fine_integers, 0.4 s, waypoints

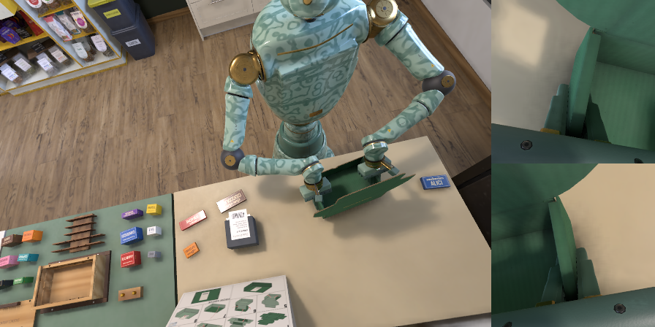R 492 -138 30, 49 0 -87, 1 -100 0, 10. L 489 105 22, 46 1 -89, 2 -100 0, 13. Base. Camera 687 -324 1061, -43 -3 -90, 31 93 -19
49241,-13835,3021,-30378,-205,-8002,962,48892,10535,2171,-30505,-230,-7352,1306,0,0,0

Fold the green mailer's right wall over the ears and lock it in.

49341,-13972,1294,-30440,-225,-7919,841,49039,10575,1116,-30338,-309,-7704,1306,1,-1,-2
